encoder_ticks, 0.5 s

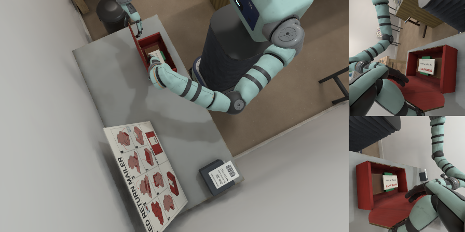R joints 64 35 -7 85 124 -124 -37, 592 -156 964, 41 16 -90, -39 92 -2, 63, tips 13 1 104, 18 77 105, 3 77 105. L joints 80 42 -41 80 126 -90 -51, 600 55 966, 40 -19 -90, 45 89 2, 62, tips 13 -2 104, 17 -77 105, 3 -77 105. Torso joints 176. Base. Camera 660 413 1772, -8 -16 -98, -90 44 0
2778,2447,1966,3016,3459,638,1623,63,13,1,104,18,77,105,3,77,105,2963,2528,1576,2954,3481,1027,1464,62,13,-2,104,17,-77,105,3,-77,105,176,0,0,2048

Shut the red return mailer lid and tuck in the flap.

2690,2430,1976,3235,3186,765,1871,62,13,2,104,18,77,105,3,76,105,2935,2594,1528,3176,3166,1214,1845,62,13,-2,104,17,-76,106,3,-76,105,176,0,0,2048
